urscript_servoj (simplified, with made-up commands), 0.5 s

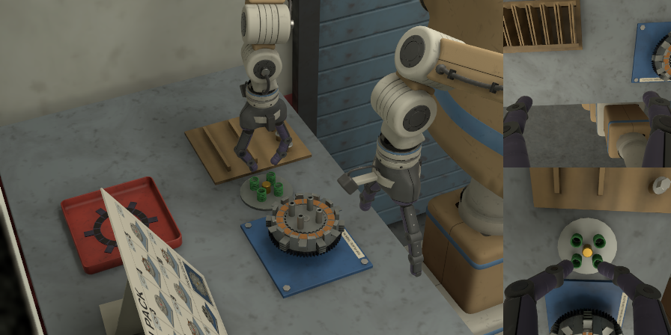R joints 110 30 -126 110 -60 8 -13, 370 -248 84, -1 0 -100, -100 0 1, 28, tips 0 -24 146, 0 20 147. L joints 130 21 -110 112 -71 32 -90, 347 170 249, 0 0 -100, 0 -100 0, 126, tips 0 75 146, 0 -74 147. Torso joints 501. Base. Camera 859 921 1128, -28 -71 -64, -92 39 -3
right: servoj([1.9249, 0.5156, -2.1960, 1.9130, -1.0498, 0.1328, -0.2337])
right: rq_move(198)
right: set_thumb([0.000, -0.024, 0.146])
right: set_index([0.000, 0.020, 0.147])
left: servoj([2.2765, 0.3636, -1.9173, 1.9613, -1.2449, 0.5534, -1.5643])
left: rq_move(0)
left: set_thumb([0.000, 0.075, 0.146])
left: set_index([0.000, -0.074, 0.147])
set_torso([0.501])
set_base([0.000, 0.000, 0.0000])

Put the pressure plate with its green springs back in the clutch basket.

right: servoj([1.8635, 0.5074, -2.2116, 1.8844, -1.0202, 0.0807, -0.2527])
right: rq_move(227)
right: set_thumb([0.000, -0.022, 0.146])
right: set_index([0.000, 0.017, 0.146])
set_base([0.000, 0.000, 0.0001])
